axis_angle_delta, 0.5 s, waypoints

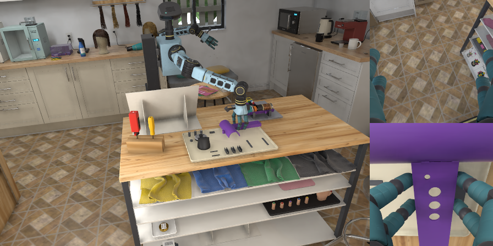R 323 -691 59, -1 0 -100, -2 100 0, 42, tips 19 -25 129, 19 32 132, -19 32 132, -19 -26 131. L 463 275 315, 75 -25 -61, -32 -95 0, 112, tips 19 66 131, 19 -66 131, -19 -66 131, -19 66 131. Base. Camera -185 -1964 793, 13 88 -46, 98 -18 -6

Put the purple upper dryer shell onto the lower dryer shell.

right position: 4.6 6.1 10.9; rotation: -0.01 -0.01 1.00 21.9; gripper: 2.7; thumb: 0.0 0.5 -0.1; index: 0.0 -1.3 -0.3; middle: 0.0 -1.1 -0.3; ring: 0.0 0.8 -0.2
left position: 0.0 0.0 0.0; rotation: -0.87 -0.49 0.07 0.1; thumb: 0.0 0.0 0.0; ring: 0.0 0.0 0.0
base: 0.0 0.0 0.0
